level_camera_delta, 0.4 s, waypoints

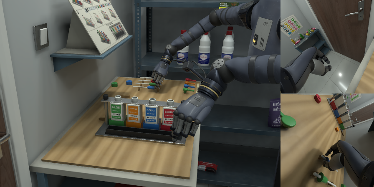R 93 565 1622, -37 93 8, -21 0 -98, 9, tips 15 30 125, 16 64 126, 6 44 74, -10 40 66, -21 39 60. L 100 408 739, -25 97 4, 66 14 74, 0, tips 15 -37 124, 17 -57 126, 6 -44 74, -10 -40 66, -21 -39 60. Base. Camera 610, 0 35 94, 100 1 0

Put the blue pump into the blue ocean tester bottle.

R497509502500500500491t500508500i501490500m500500499r500500499l500500500 L500500500500500500501t500500500i500500500m500500500l501500500 B500500500
